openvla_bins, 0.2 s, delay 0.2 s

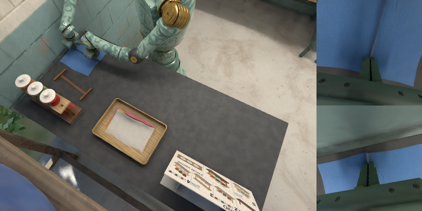R -591 -407 1293, -20 26 95, 49 -81 32, 2. L -438 -324 1254, -21 26 94, 48 -81 33, 2. Base. Camera 1035, -2 -39 -92

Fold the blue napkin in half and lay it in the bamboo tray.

128 122 113 128 128 128 0 128 122 113 128 128 128 0 128 128 128
